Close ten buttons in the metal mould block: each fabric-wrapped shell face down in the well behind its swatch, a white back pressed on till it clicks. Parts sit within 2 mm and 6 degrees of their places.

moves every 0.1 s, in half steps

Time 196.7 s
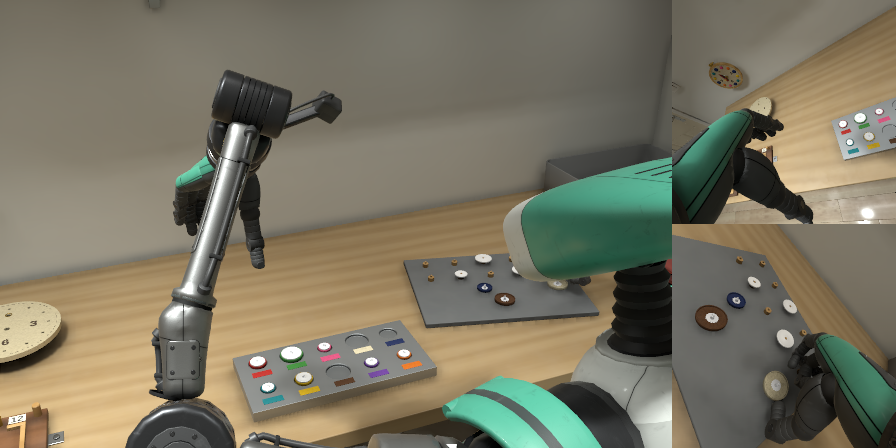C526 R605677548500600500437500578029t516517607i516577607m507544574r491540565l479539560e686628477 L466597443500600500557499418096t515512623i521394624m504394625r487393622l472396602e463613371

R497508501
R497518503
R497522501
R500518500500502500500
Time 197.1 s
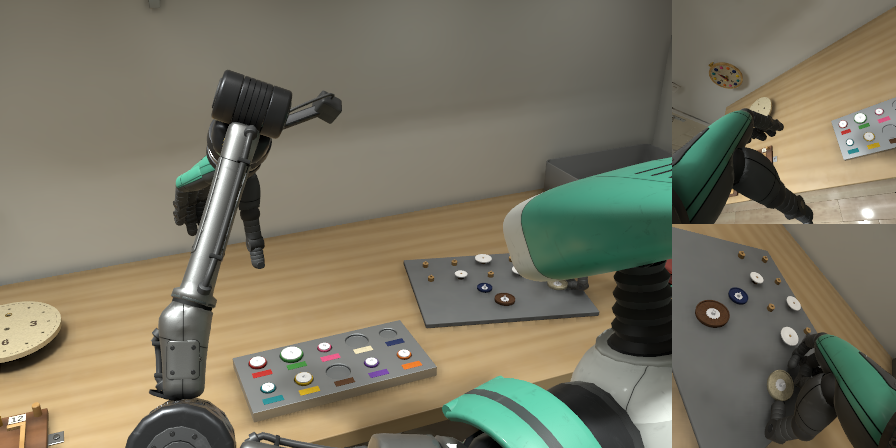C526 R604680549500600500437500578029t516517607i516577607m507544574r491540565l479539560e685628477 L466597443500600500557499418096t515512623i521394624m504394625r487393622l472396602e463613371

R500512500
R500508500
R500506500
hold
R500506500
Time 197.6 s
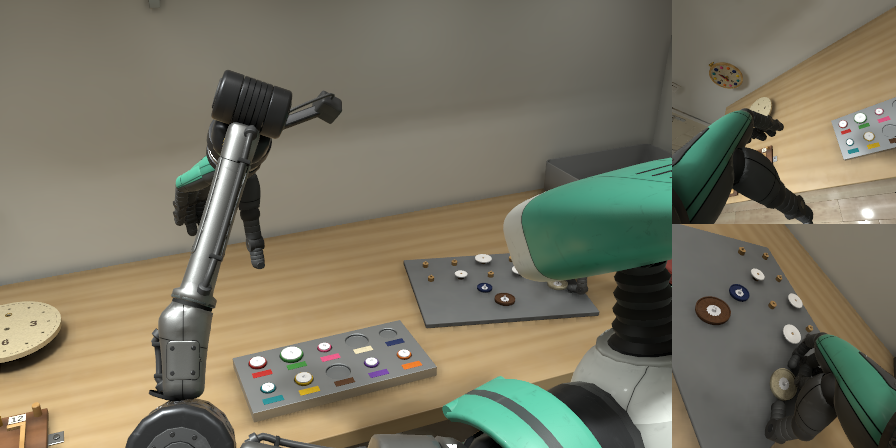C526 R604682549500600500438500578028t516517607i516577607m507544574r491540565l479539560e685628477 L466597443500600500557500418096t515512623i521394624m504394625r487393622l472396602e463613371

Rt500502500i500498501
Rt500505500i500495501
hold
Rt501504500i501495500
Ri501495500
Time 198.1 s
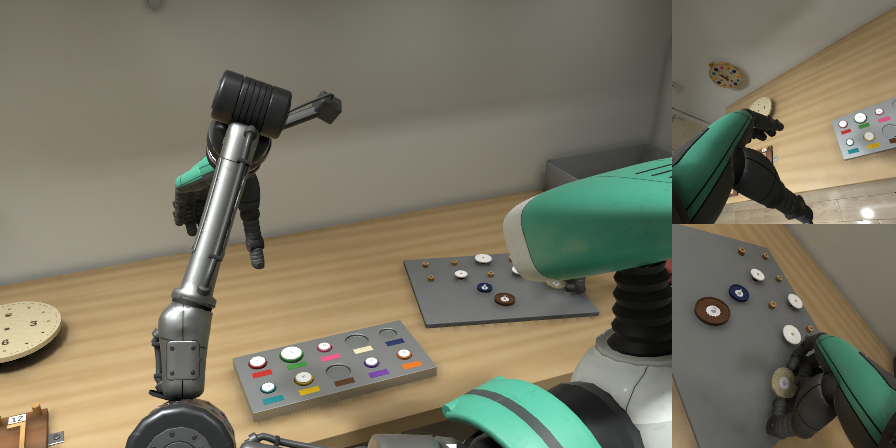C526 R604682549500600500438500578022t516521606i517572607m507544574r491540565l479539560e685629477 L466597443500600500557499418096t515512623i521394624m504394625r487393622l472396602e463613371

Rt501502500i501495500
R501504498t500499500i500499500
Rt500500499m500500497r499500498l500500498
Rt500502500i500497500r500500497
Rt500503500i500497500m500500497r500500497l501500497
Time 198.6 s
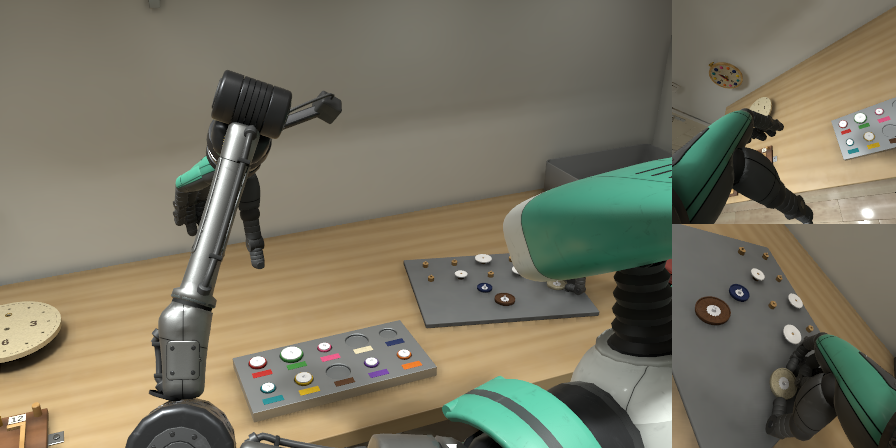C526 R604682549500600500438500578021t516521606i517570607m507544571r490540564l478539558e685629477 L466597443500600500557499418096t515512623i521394624m504394625r487393622l472396602e463613371

Rm500500497r500500497
Rm500500497l500501498
hold
Rr500501499l500501498
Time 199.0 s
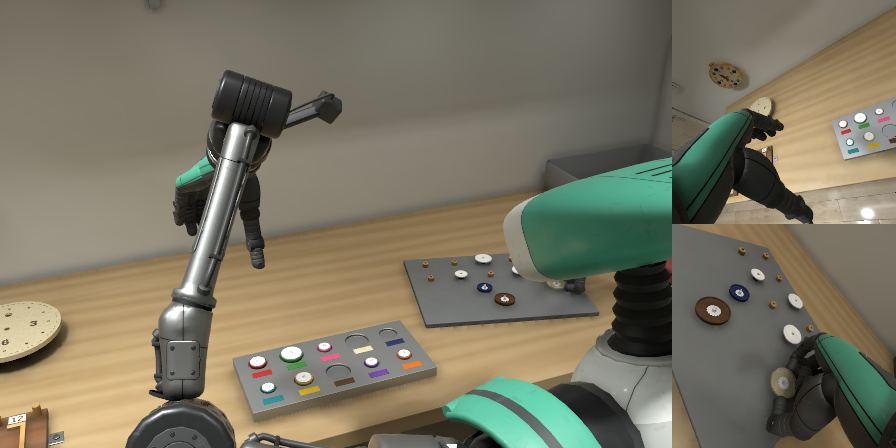C526 R604682549500600500438500578020t516522606i517570607m507544568r490540561l478540555e685629477 L466597443500600500557500418096t515512623i521394624m504394625r487393622l472396602e463613371

R501496498
R501490498
R500482500
R498476499
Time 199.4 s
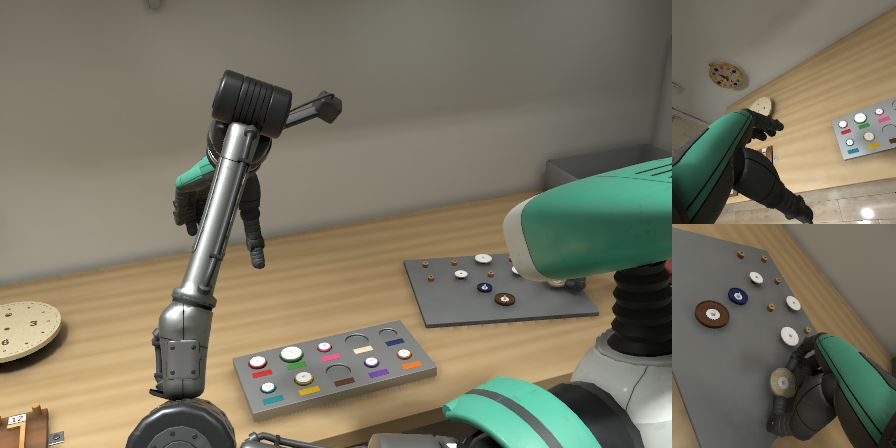C526 R604680549500600500438500578019t516523606i517570608m507544568r490541560l479541554e685628477 L466597443500600499557499418096t515512623i521394624m504394625r487393622l472396602e463613371

R488470493500498500500
R471468487500496500500l500500501
R448470479500494500500
R430476470500494500500
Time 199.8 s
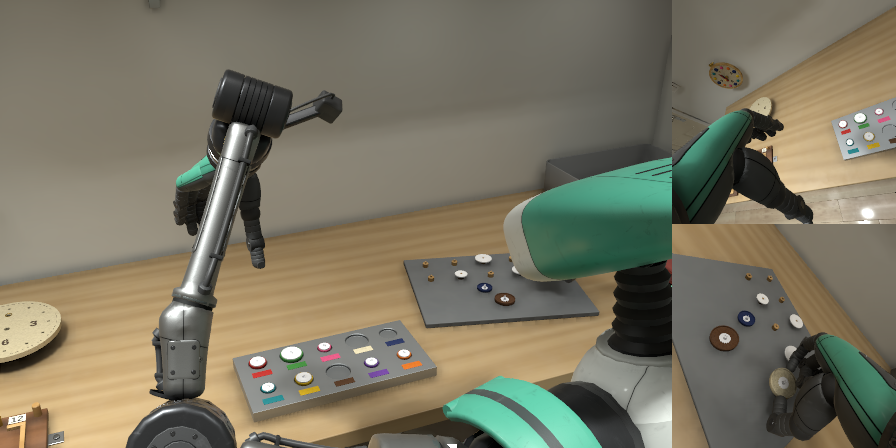C526 R598674546500600500436500577019t516523606i517570608m507544568r490541560l478541555e683629480 L466597443500600500557500418096t515512623i521394624m504394625r487393622l472396602e463613371

R415480465500494500500
R407484462500494500500
R404486461500494500500e449502552
R404490459500494500500e443496552
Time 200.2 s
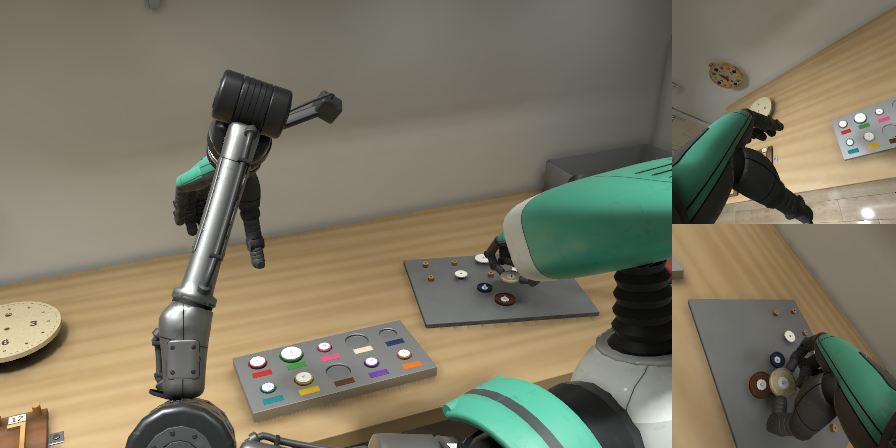C526 R579670538500600500432500574019t516523606i517570608m507544568r490541560l478541555e674630490 L466597443500600499557499418096t515512623i521394624m504394625r487393622l472396602e463613371

R406492459500494500500
R406496459500494500500
R404494461500494500500
R404498459500492500500
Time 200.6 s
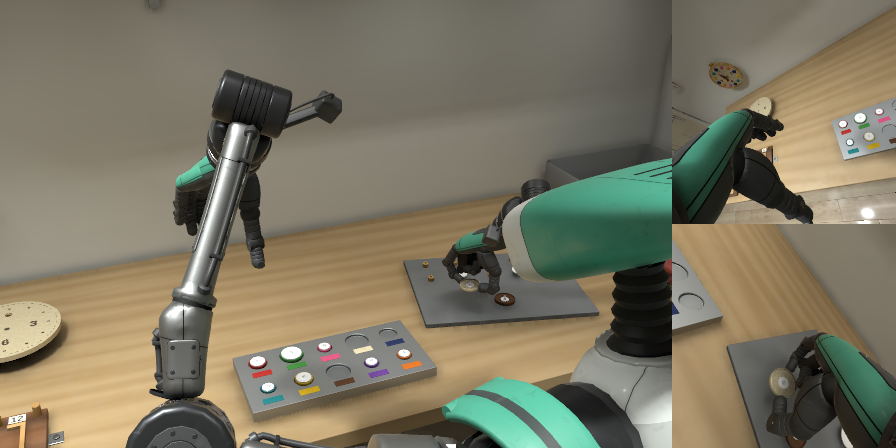C526 R558669529500600500429500571019t516523606i517570608m507544568r490541560l478541555e659630500 L466597443500600499557499418096t515512623i521394624m504394625r487393622l472396602e463613372

R404500459499492502500
R404500459499494502500
R404502459500494500500
R406504459500494500500e412494519
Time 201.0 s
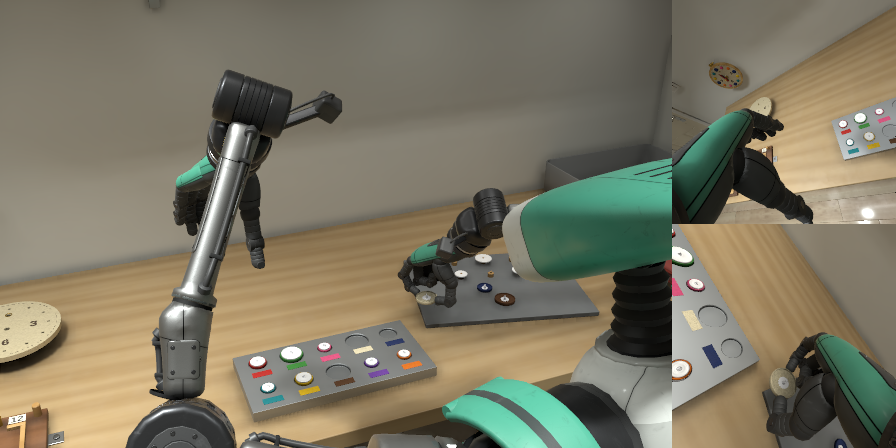C526 R535669519500600500425501566019t516523606i517570608m507544568r490541560l478541555e640630507 L466597443500600499557499418096t515512623i521394624m504394625r487393622l472396602e463613372

R406506459500494500500
R406506461501494503500
R411510463501494503500
R421512467502494501500
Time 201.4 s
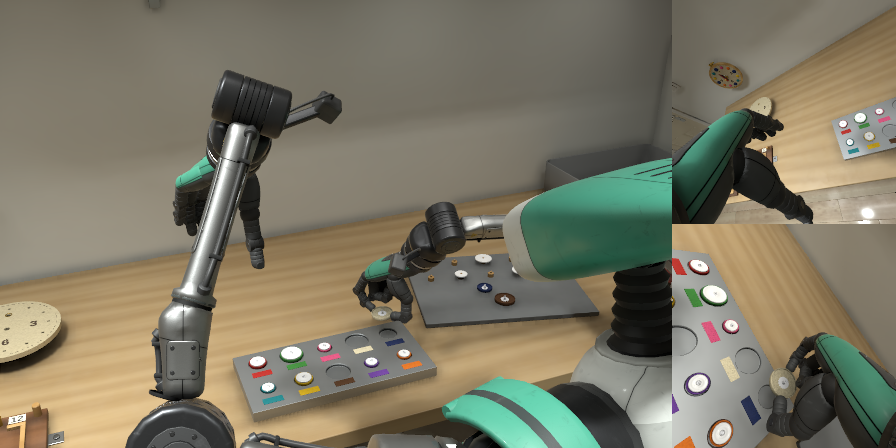C526 R517671512500600500423500564019t516523606i517570608m507544568r490541560l478541555e621630508 L466597443500600499557499418096t515512623i521394624m504394625r487393622l472396602e463613371

R436514472500494500500
R453516478499494502500i500497499
R471516487501494503500
R486514493
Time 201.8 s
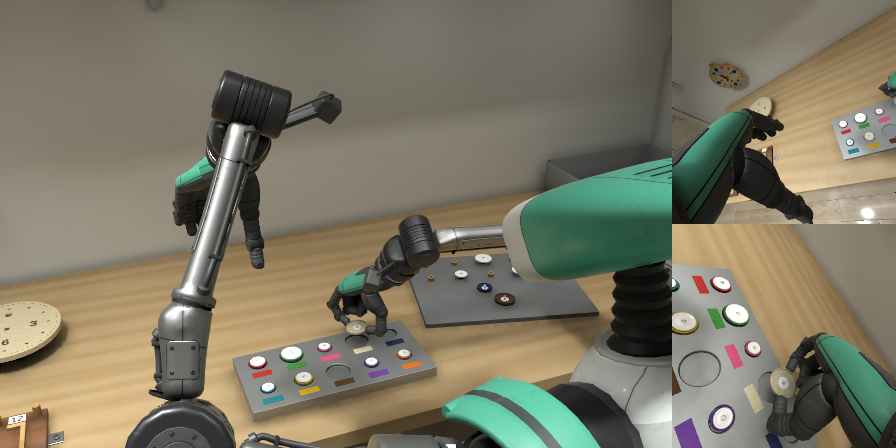C526 R506675507500600500420500560019t516523606i517570608m507544568r490541560l478541555e610631507 L466597443500600500557499418096t515512623i521394624m504394625r487393622l472396602e463613372

R495508496500498500500
hold
hold
R502506501
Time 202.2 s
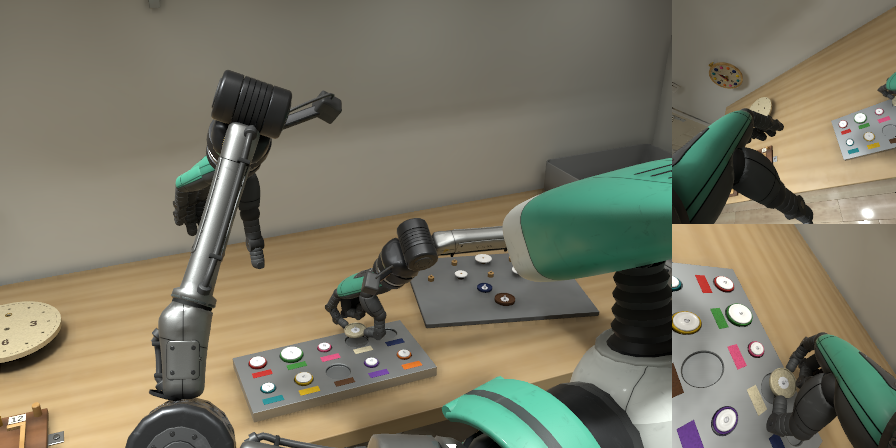C526 R505676507500600500419500559019t516523606i517570608m507544568r490541560l478541555e609632507 L466597443500600500557499418096t515512623i521394624m504394625r487393622l472396602e463613371

R504512501
R504514499
R502512501
R500510500
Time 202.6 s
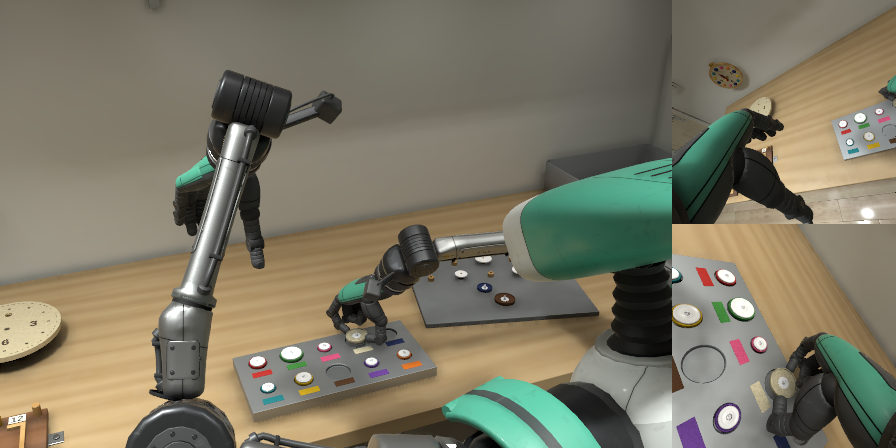C526 R506679507500600500419500559019t516523606i517570608m507544568r490541560l478541555e610633507 L466597443500600500557499418096t515512623i521394624m504394625r487393622l472396602e463613371

R500506500i500498499
Ri500499500
R500502500t500499500i500501500
Rt500498500
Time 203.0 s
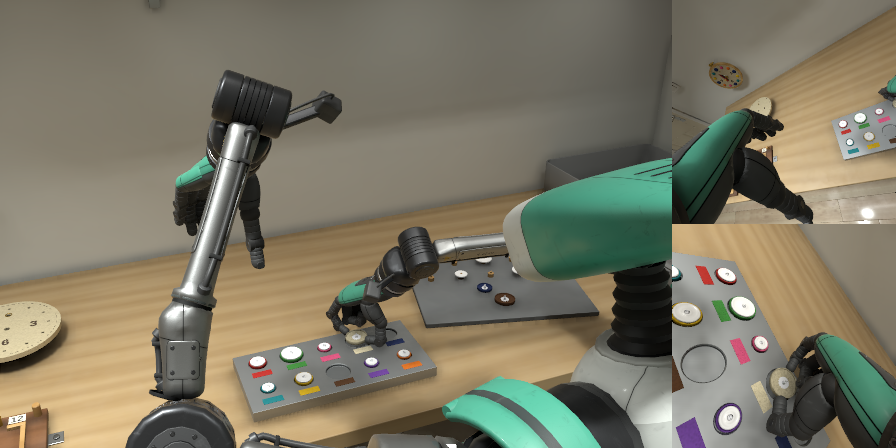C526 R506679507500600500419500559020t516522607i517571607m507544568r490541560l478541555e610633507 L466597443500600500557499418096t515512623i521394624m504394625r487393622l472396602e463613371

Rt500497500i500502500
Rt500497500i500503500
Rt498496500i499505500
Ri499505500
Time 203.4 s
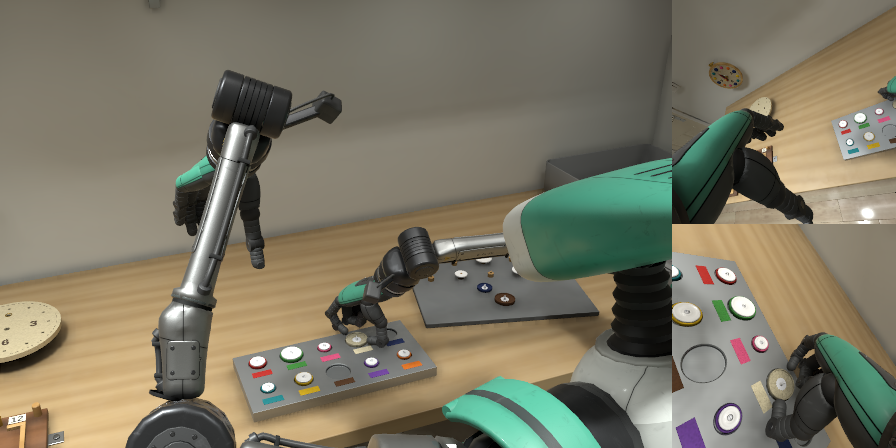C526 R506679507500600500419500559026t515518606i516574607m507544568r490541560l478541555e610634507 L466597443500600500557499418096t515512623i521394624m504394625r487393622l472396602e463613371

Rt498497500i499505501
Rt500498500
Rt501498500
Rt502500500i500501500m500500506r500499506l501498505
Rt501502500i500498500r500499505l501499504
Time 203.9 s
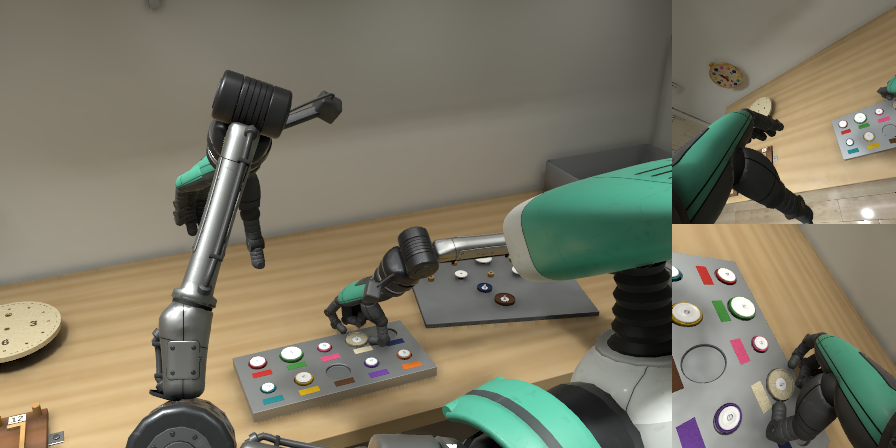C526 R506679507500600500419500559028t515517607i516577607m507543571r490540564l479539558e610633507 L466597443500600500557499418096t515512623i521394624m504394625r487393622l472396602e463613371

Rt501503500i500497500m500500501r500500501l500500501
Rm500500497r500500497l500500498
R503500499i500497500r500500498l500500498
R503494499i500499500m499500500l501500500
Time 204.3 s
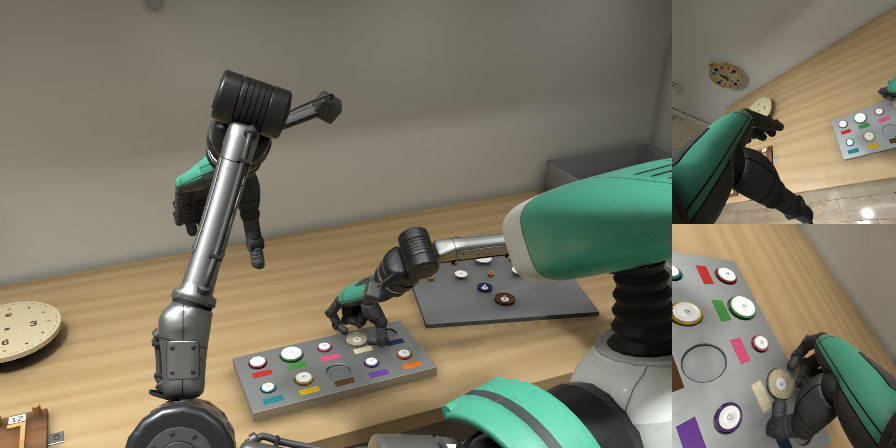C526 R506679507500600500419500559024t516520607i516574607m507543570r490540563l479539557e610634507 L466597443500600500557499418096t515512623i521394624m504394625r487393622l472396602e463613371

R500486500t500498500i500502500m500500503r500500502l500500502
R500480500t500497500i500504500m500500504
R502476501t500499500i500501500r500500502l500500502
R513472511500502500500r500500502
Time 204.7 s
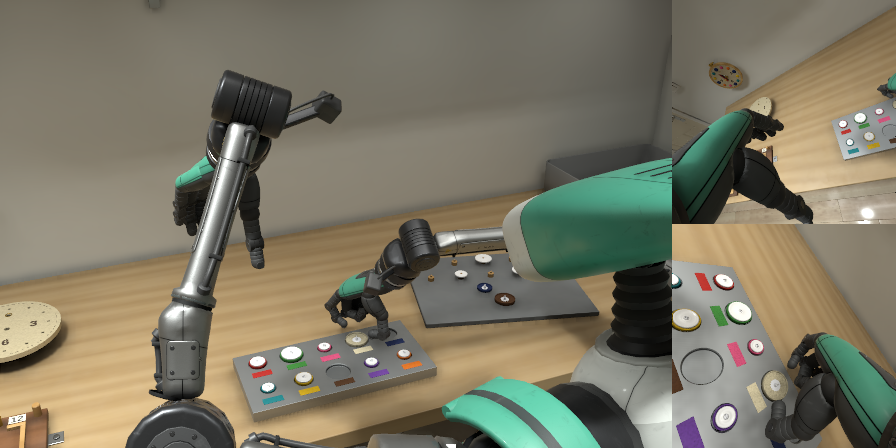C526 R506675507500600500420500559027t516518607i516576607m506543574r490540565l479539559e610632507 L466597443500600500557499418096t515512623i521394624m504394625r487393622l472396602e463613371

R525472526500504500500
R543478541500506500500
R557482555500506500500
R566484564500506500500
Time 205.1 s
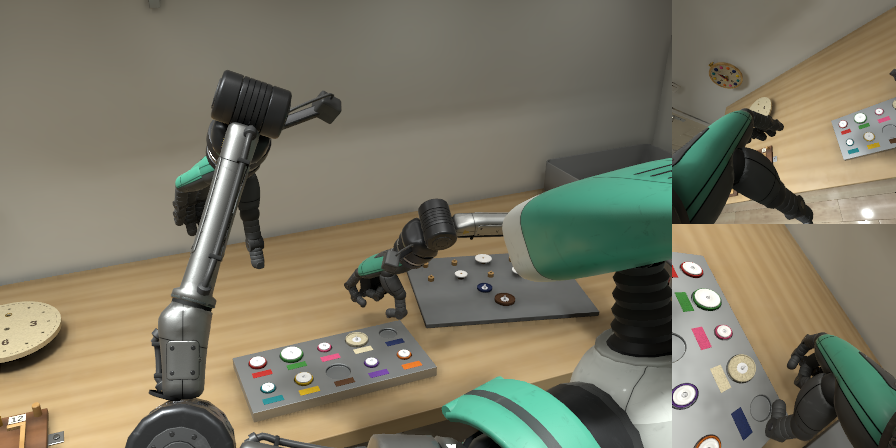C526 R516671517500600500422500563026t516518607i516575607m506543574r490540566l479539559e618630508 L466597443500600500557499418096t515512623i521394624m504394625r487393622l472396602e463613371

R570486570500506500500
R574492572500506500500
R574496572500508500500
R574496572500508500500
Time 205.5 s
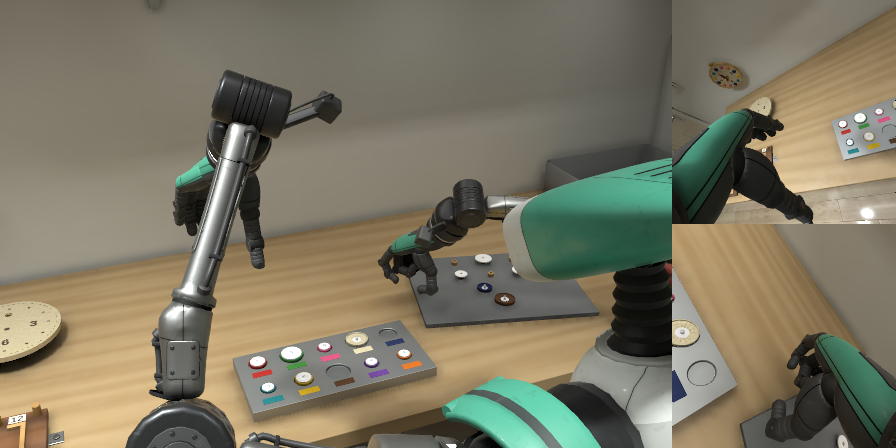C526 R532669533500600500426500567026t516518607i516575607m506543574r490540566l479539559e633630508 L466597443500600500557499418096t515512623i521394624m504394625r487393622l472396602e463613371

R574498572500506500500
R574500572500506500500
R574500572500508500500
R574502572500508500500
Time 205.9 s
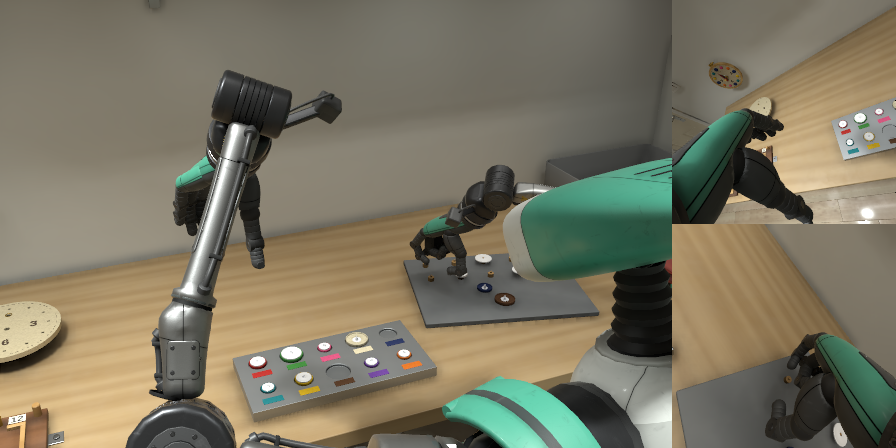C526 R546669546500600500429500570026t516518607i516575607m506543574r490540566l479539559e644631506 L466597443500600500557499418096t515512623i521394624m504394625r487393622l472396602e463613371

R574504572500506500500
R572508571501506498500e532496488
R572510571501508498500
R568512565500508500500
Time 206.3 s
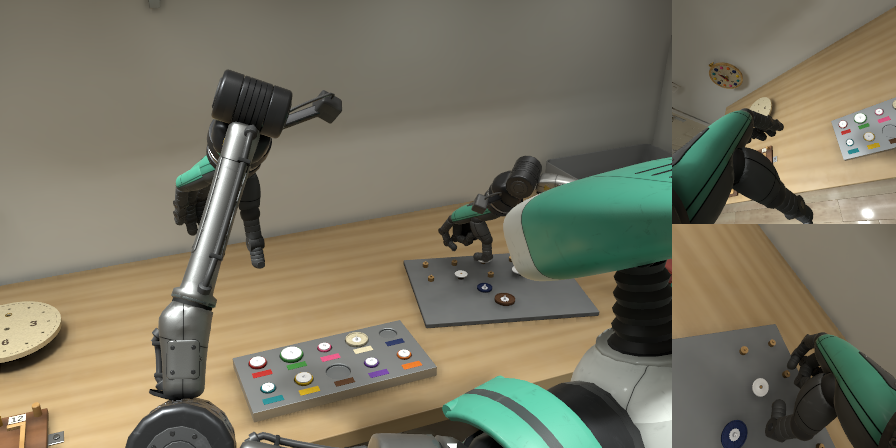C526 R563671564500600500433500574026t516518607i516575607m506543574r490540566l479539559e651631504 L466597443500600500557500418096t515512623i521394624m504394625r487393622l472396602e463613371

R562516559500508500500
R549518548502506501500
R538518537502506501500
R524518522500506500500
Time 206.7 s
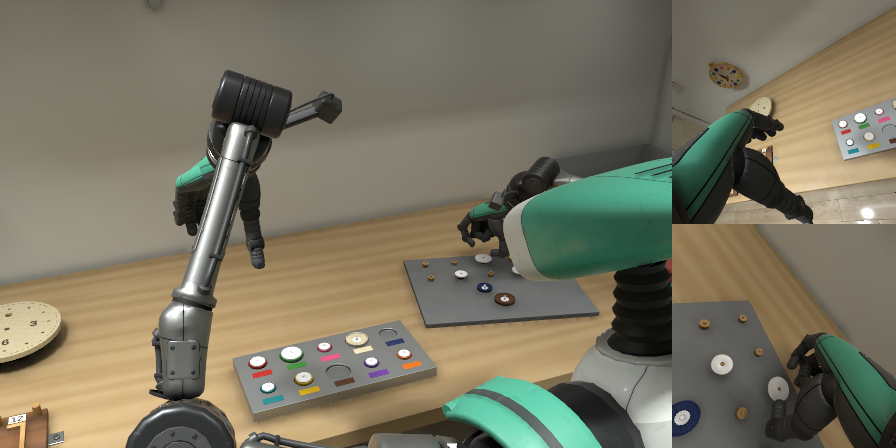C526 R573675573500600500436500577026t516518607i516575607m506543574r490540566l479539559e654632502 L466597443500600500557499418096t515512623i521394624m504394625r487393622l472396602e463613371

R511514510500506500500
R503508503
hold
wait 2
R500502500
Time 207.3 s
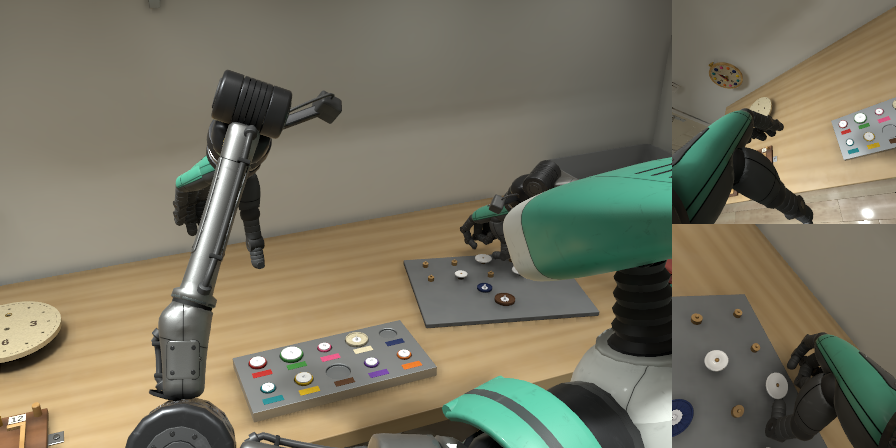C526 R574677574500600500438500578026t516518607i516575607m506543574r490540566l479539559e655633502 L466597443500600500557499418096t515512623i521394624m504394625r487393622l472396602e463613371

R497506501
R498510499
R498514499
R500514500
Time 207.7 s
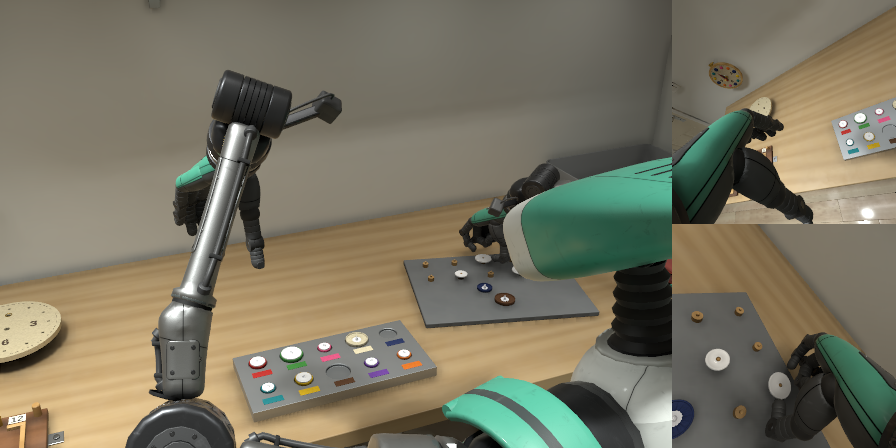C526 R573679574500600500438500578026t516518607i516575607m506543574r490540566l479539559e654633502 L466597443500600500557499418096t515512623i521394624m504394625r487393622l472396602e463613371

R500510500
R501504498
R501502498
hold
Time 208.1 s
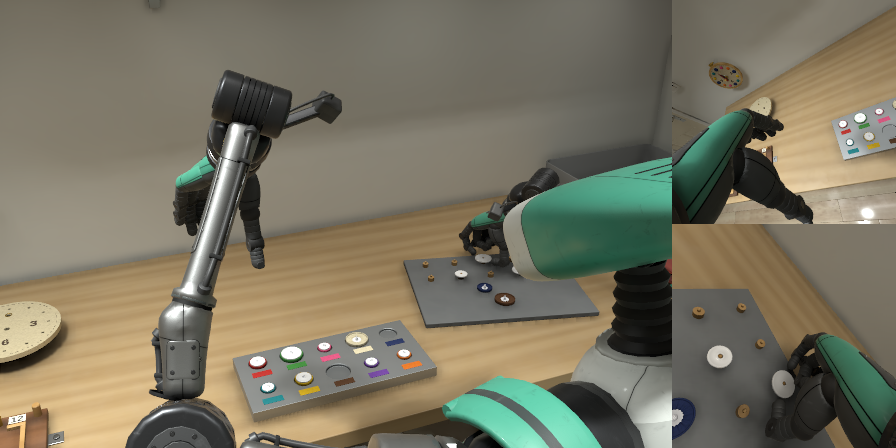C526 R573680574500600500438500578026t516518607i516575607m506543574r490540566l479539559e654634502 L466597443500600500557499418096t515512623i521394624m504394625r487393622l472396602e463613371

R500500500
Rt500503500i500498501
Rt501505500i501495501
hold
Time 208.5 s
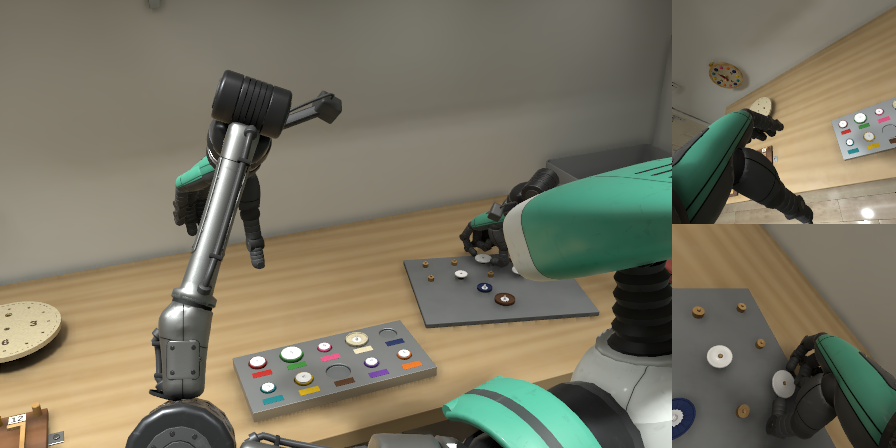C526 R573681574500600500438500578021t517522607i517572608m506543574r490540566l479539559e654634502 L466597443500600500557499418096t515512623i521394624m504394625r487393622l472396602e463613371

Ri500495500
Ri500494500
hold
Ri500499499
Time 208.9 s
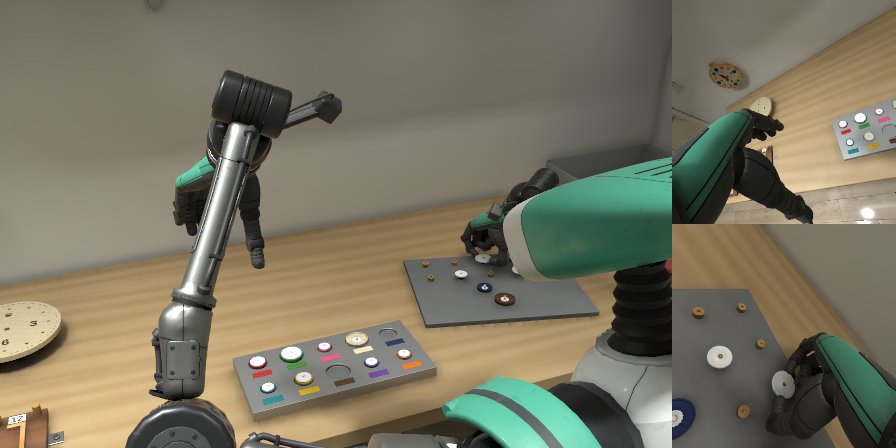C526 R573680574500600500438500578018t517523607i517568609m506543574r490540566l479539559e654634502 L466597443500600500557499418096t515512623i521394624m504394625r487393622l472396602e463613371

Rt500502499i501498498m500500497r500500497l500500498
hold
Rt500504499i501496499m500500497r500500497l501500497
Rt500503499i500496499m500500497r500500497
